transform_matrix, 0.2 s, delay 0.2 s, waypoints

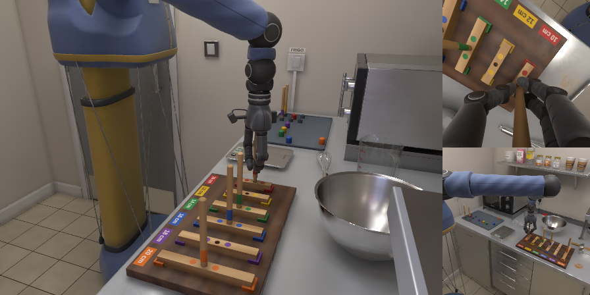R 676 -526 100, 1 -3 -100, -42 91 -3, 0, tips 0 -10 176, 15 10 178, -15 7 176. Base. Camera 808 -1371 498, -25 89 -38, 96 27 0
matrix: -0.908 -0.419 0.008 0.676 -0.419 0.908 -0.031 -0.526 0.006 -0.031 -1.000 0.100; gripper: 0.000; thumb: 0.000 -0.010 0.176; index: 0.015 0.010 0.178; middle: -0.015 0.007 0.176
base: 0.000 0.000 0.000

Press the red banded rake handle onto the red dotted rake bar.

matrix: -0.909 -0.417 0.011 0.675 -0.417 0.909 -0.018 -0.526 -0.002 -0.021 -1.000 0.094; thumb: 0.000 -0.004 0.173; index: 0.015 0.005 0.175; middle: -0.015 0.005 0.175
base: 0.000 0.000 0.001
